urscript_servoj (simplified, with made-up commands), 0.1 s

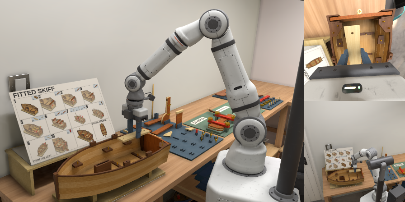R joints -5 19 117 0 44 -61, 509 38 183, 0 0 -100, -91 41 0, 37. Torso joints 528. Camera 46 1097 698, 33 -89 -30, -93 -36 4
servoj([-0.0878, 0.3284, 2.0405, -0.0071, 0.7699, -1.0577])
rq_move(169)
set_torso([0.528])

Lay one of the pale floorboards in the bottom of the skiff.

servoj([-0.1648, 0.3400, 2.1373, 0.0004, 0.6641, -0.9868])
rq_move(255)
